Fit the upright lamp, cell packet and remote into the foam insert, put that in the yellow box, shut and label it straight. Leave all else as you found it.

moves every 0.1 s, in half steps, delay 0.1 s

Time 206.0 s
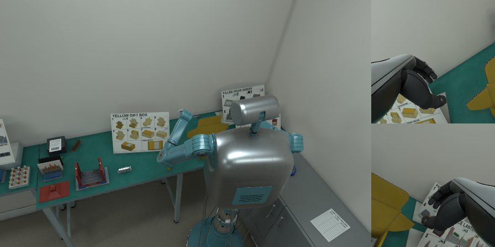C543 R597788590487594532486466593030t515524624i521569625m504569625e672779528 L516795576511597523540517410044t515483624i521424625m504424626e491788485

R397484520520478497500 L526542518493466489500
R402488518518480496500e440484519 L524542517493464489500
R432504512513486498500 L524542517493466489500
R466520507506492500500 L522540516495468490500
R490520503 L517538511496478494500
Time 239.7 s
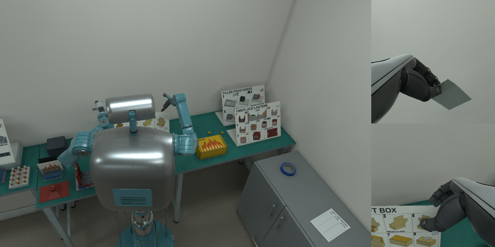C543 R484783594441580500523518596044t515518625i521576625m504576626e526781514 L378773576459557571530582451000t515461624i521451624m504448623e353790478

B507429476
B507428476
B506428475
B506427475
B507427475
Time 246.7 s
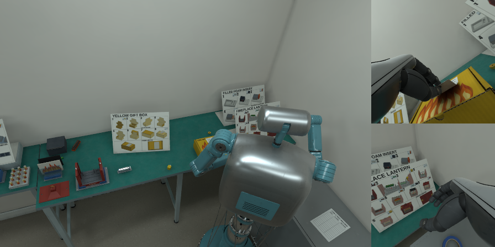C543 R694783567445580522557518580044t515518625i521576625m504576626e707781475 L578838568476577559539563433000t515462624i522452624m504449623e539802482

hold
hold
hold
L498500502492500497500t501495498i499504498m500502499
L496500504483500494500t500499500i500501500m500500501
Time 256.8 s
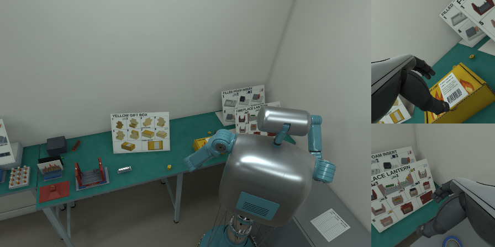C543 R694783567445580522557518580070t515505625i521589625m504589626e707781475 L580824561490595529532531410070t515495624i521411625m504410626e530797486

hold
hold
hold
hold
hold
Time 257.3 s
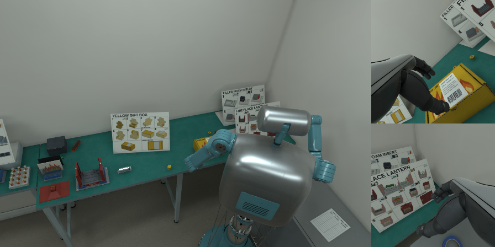C543 R694783567445580522557518580070t515505625i521589625m504589626e707781475 L580824561490595529532531410070t515495624i521411625m504410626e531797486

hold
hold
hold
hold
hold
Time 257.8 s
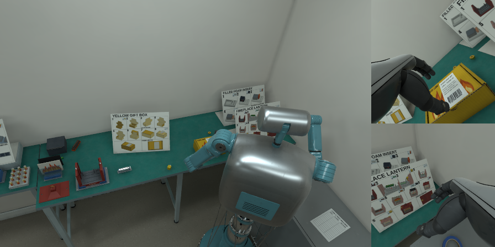C543 R694783567445580522557518580070t515505625i521589625m504589626e707781475 L580824561490595529532531410070t515495624i521411625m504410626e531797486

done
